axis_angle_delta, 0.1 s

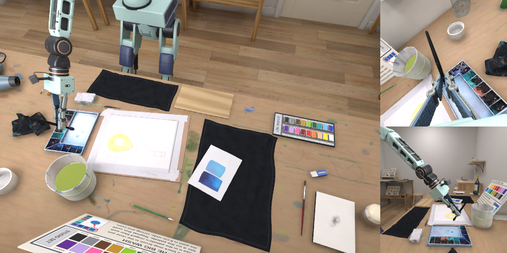R 762 -20 134, 64 3 -77, -22 -95 -22, 8. Base. Camera 1142 615 936, -52 -17 -84, -28 96 -2

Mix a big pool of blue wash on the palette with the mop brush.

position: -0.3 0.6 0.3; rotation: -0.49 -0.48 0.73 8.9; gripper: 0.0
base: 0.0 0.0 0.0
